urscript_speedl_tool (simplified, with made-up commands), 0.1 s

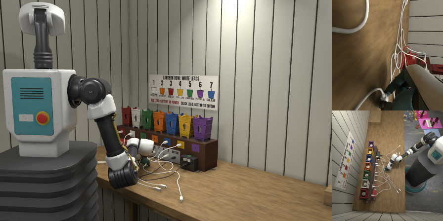R -103 517 1546, 43 67 61, -82 0 57, 0, tips 15 37 125, 16 59 126, 7 44 68, -10 40 59, -21 39 54. Base. Camera 530, 0 14 99, 100 0 0

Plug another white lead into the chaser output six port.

speedl(in_tool([0.000, 0.000, 0.000, 0.00, 0.00, 0.00]), a=5)
rq_move(253)
set_thumb([0.000, 0.000, 0.000])
set_index([0.000, 0.000, 0.000])
set_middle([0.000, 0.000, 0.000])
set_ring([0.000, 0.000, 0.000])
set_little([0.000, 0.000, 0.000])
set_base([0.000, 0.000, 0.00])
